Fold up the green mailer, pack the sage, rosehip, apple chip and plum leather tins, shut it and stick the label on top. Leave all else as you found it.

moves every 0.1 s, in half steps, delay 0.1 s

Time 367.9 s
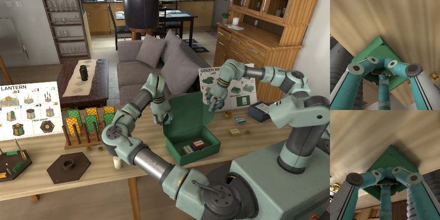C534 R567656483475597504550516415000t500494646i506503646m492506646e650605463 L505656455513597521467484593000t500505646i507496646m492493646e466620383

R476494471505580489500i485492490 L540494500494420509500
R474494475505580489500m516490489e436466490 L538496504495420511500
R471496477505580489500e426470490 L538496507495418511500
R472496478506578491500 L536496508495422511500
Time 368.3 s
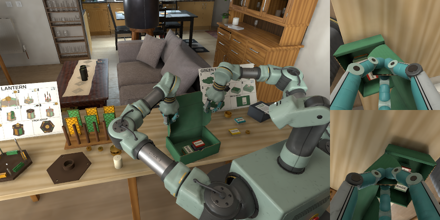C534 R563655479486598515506516402000t500493646i506503646m491506646e643601462 L510655455497598521429484568000t500506647i506496646m491494646e471618388

R478496484504556492500 L526496505496446508500
R490496490502524496500 L514498502498476504500
R504496499498484501500 L496498495500518497500m516510489
R518496507498450507500 L483498490502550493500
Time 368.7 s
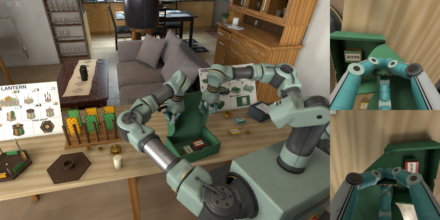C534 R561655478495598520478518404000t500493646i506503645m491505646e634597460 L513655456488598517413481545000t500506647i506497646m491494646e477615394

R524498512496430508500 L475498489504570492500e461528464
R525498517495422511500 L471498491506576491500
R524498519495422511500 L471498494506578491500
R523500521495426511500m516491490 L470498497505574489500t500487493i485509490m516510490
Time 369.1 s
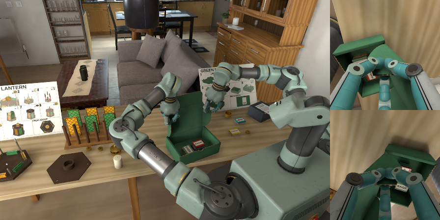C534 R564655480484598513516516403000t500493646i506503645m491506646e642600461 L510655455500598522436484575000t500506647i506496646m491494646e471618388

R515498514498448507500t500504496i493496494m509494493 L480500497502552493500t500495495i492505493m510507493
Rt500492499i505503499m497501498 L490498497502528496500t500508499i505497498m497500498
Rt500484501i514508501m489506500 Lt500517500i514492500m489495500
R500496497500498500500t500483502i514509502m488507501 Lt500518501i514491502m488493501
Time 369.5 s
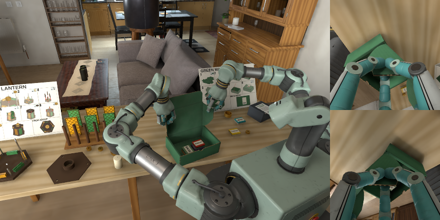C534 R566655482477597506542516411010t500486645i510505645m488507645e648603462 L506656455511597522459484590010t500513646i510495644m488493645e467620384

Ri512508502 Li511493502m490494501
Rt500496500i505504501 Lt500504500m495497501
Rm499501500 Lm499499500
hold
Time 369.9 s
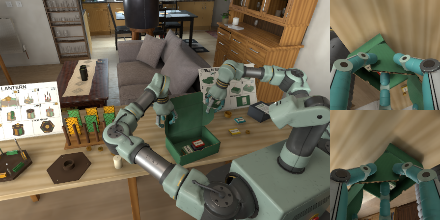C534 R566655482477597506542515411033t500475647i521512647m479512646e648603462 L506655455511597522459484590033t500525646i521488646m479488647e467620384

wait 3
L500496500
R502496499
hold
hold
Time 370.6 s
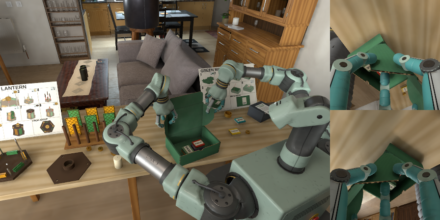C534 R566655482477597506542515411033t500475646i521512647m479512646e648603462 L506655455511597522459484590033t500525646i521488647m479488646e467620384

hold
R518468497505488504500i501500500m499500500 L493468483506512501500m499500500
R533438498509476508500t500497500i503501500m497501500 L484436472511522502500t500502500i502499500m497499500
R542410496509474508500 L480410465511524502500
R536408496502484506500t500498500 L482410471510522500500t500504500i504498500m496498500
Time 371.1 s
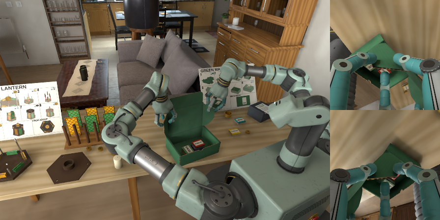C534 R568651483475597507547518413034t500475646i522512647m478513646e651601461 L505651453511597523464482592034t500525646i522488647m478487646e466618381

R519430506482506506500 L480440493520530500500i503498500
R503456518460526510500 L475478516534546500500t500504500i504498500m497498500
R492476523443538514500 L469508532546560499500t500504500i503498500m497498500
R488482524440544517500 L470516540550566498500t500504500i503498500m497498500
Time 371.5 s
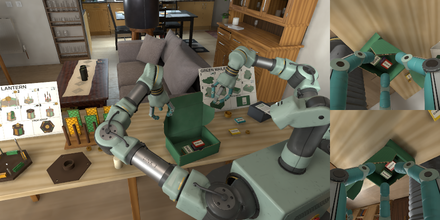C534 R572638483470595500547514413039t500473646i524513647m476513646e654597459 L502640451516593532481471594042t500529646i526485647m474486646e463614376

R491482522439544518500 L470514540552568497500t500504500i503498500m497498500
R493482520440546517500 L470512537553568498500t500504500i504498500m496498500
R494484519439546518500 L470514537555568497500t500504500i504498500m497498500
R493484520440546517500 L470516540555566497500t500504500i504498500m496498500
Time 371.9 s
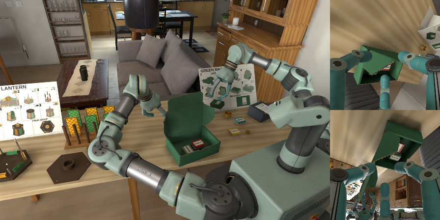C534 R570636487457587475523484404039t500473646i524513647m476513646e651602462 L497643459534581548516445582052t500535646i529483647m471483647e458625370

R493486520439544518500 L470516540555566497500t500503500i503498500m497498500
R493484520439544518500 L474518536552564497500t500503500i503498500m497498500
R493486520437544516500 L493530520542552499500
R494484519439544515500 L511542502529536499500
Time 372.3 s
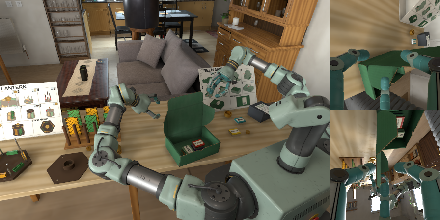C534 R568633490441570460501451413039t500473646i524513647m476513646e650610464 L492645466556564553541423549061t500539646i533481647m467481647e458636370

R493486518440544517500 L517536493516518501500
R493486515443542517500
R497488510459532512500 L504502495
R500492503478516507500
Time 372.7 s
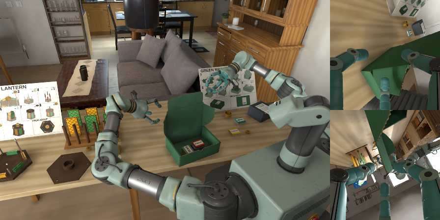C534 R566630494424548457487423437039t500473646i524513647m476513646e654618465 L493651467564557551547418531063t500540646i535480647m466480647e459642370

hold
hold
hold
hold
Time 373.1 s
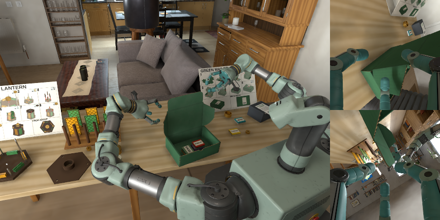C534 R566629495419542458485417446039t500473646i524513647m476513646e656621465 L493651466564557551548418531063t500540646i535480647m466480647e459642370

R476510488t500502500i498499500m502499500
R453522480499498498500t500503499i495498498m504498499
R440528472496498498500t500503500i497499500m502499500
R444524474i497499499m502499499
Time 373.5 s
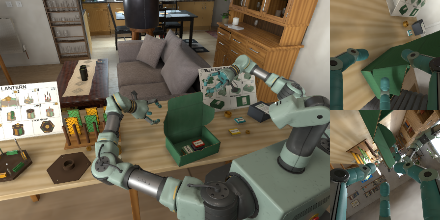C534 R562631493420542457485417446035t500474646i522512646m478513646e654622466 L494651466564557551548418531063t500540646i535480647m466480647e459642370

R455520476t500505499i494496498m506497498
R466516478t500504501i497498501m503498501
R481508484t500504500i498499501
R493504490t500503500i498499501m502499501
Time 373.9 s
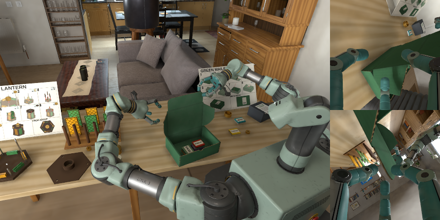C534 R553635490420542456485416447025t500479646i517510645m482510645e650625466 L493651467564557551547418531063t500540646i535480647m466480647e459642370

Rt500505500i496498500m504498500
Ri496498500m504498500
Rt500504500i496498500m504498500
Rt500505500i496498500m504498500
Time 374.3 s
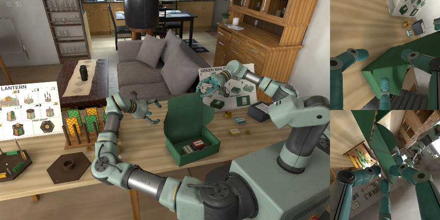C534 R552636489420542456485416447018t500484646i514508646m484509647e650625466 L493651466564557551548418531063t500540646i535480647m466480647e459642370

Ri496498500m504498500
Rt500504500i496497500m504498500
Rt500505500i496497500m504497500
Rt500505500i498498500m504497500
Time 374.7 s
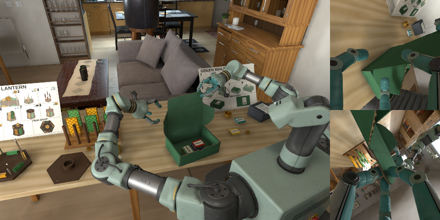C534 R552636489420542456485416447007t500489647i510506647m489506647e650625466 L493651466564557551548418531063t500540646i535480647m466480647e459642370

Rt500499500i500500499m505497500
Ri500500499m505497499
Rt500504498i495497497m503499498
Rt500509497i489494495m508496495
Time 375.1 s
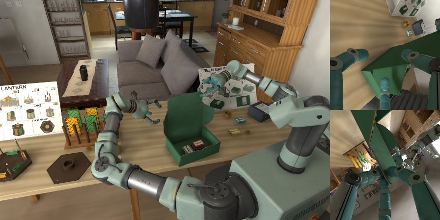C534 R552636489420542456485416447005t500489647i511506647m493504647e650625466 L493651466564557551548418531063t500540646i535480647m466480647e459642370

Rt500512495i485491492m512494492
Rt500512494i484491491m514493491
Rt500511494
R502496496504500502500
R507498485524500512500
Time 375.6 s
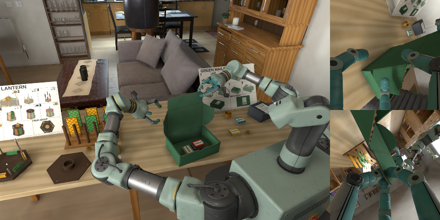C534 R552636489420542456485416447000t500493646i509505647m494503646e650625466 L493651466564557551548418531063t500540646i535480647m466480647e459642370

R513498473548500525500
R518500464566500533500
R522502462573500536500m513494492
R518508464573500536500i487490491e579534479
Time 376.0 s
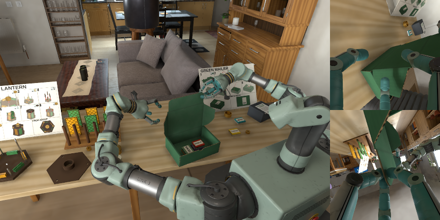C534 R554636485415541468495432427000t500493646i508507647m493503646e658628465 L494651466564557551548418531063t500540646i535480647m466480647e459642370

R516516468573500536500
R515522469575500534500m514495492
R514528472576500536500i490488493m515496492
R513532473576500536500i492486493
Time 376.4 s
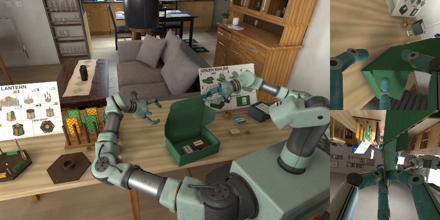C534 R556637480407533484506470405001t500494646i504509645m491501646e672634461 L494651466564557551548418531063t500540646i535480647m466480647e459642370

R511538477574500537500m517498491
R509544481573502536500i495484494
R507546485573502536500m519498490
R506548491573502536500i495484494m517498491
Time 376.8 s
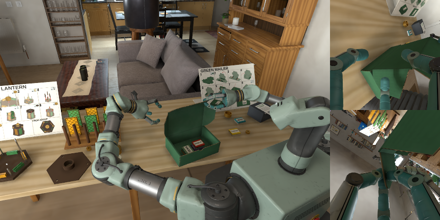C534 R558641477401516496507515401000t500493646i504508645m491501646e680644457 L494651466564557551548418531063t500540646i535480647m466480647e459642370

R502546493573500536500t499511494i495484494
R502546496573500536500
R500542497569500534500
R502532499549502523500t499512494m514495492
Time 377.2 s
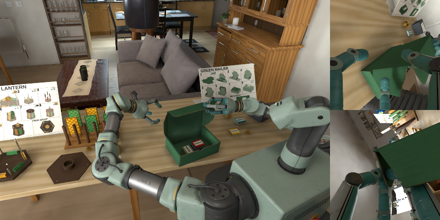C534 R558647476400496498499557418000t500492646i506507646m493501646e681663451 L494651466564557551548418531063t500540646i535480647m466480647e459642370

R500518500523502511500
R500498500487500492500
R500482500459500481500t499513493i493485493
R502472499440500472500t499513493
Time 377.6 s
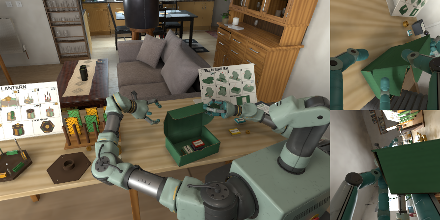C534 R558649476400491498496565424000t500491647i507506646m493500646e678674447 L493651466564557551548418531063t500540646i535480647m466480647e459642370

R500470500434500467500t499513493i494485493
R500468503432500465500t499513493
R498468507432500465500t499512493i495488494m511497493
R497468510434500467500t499510495i496490496m509498495
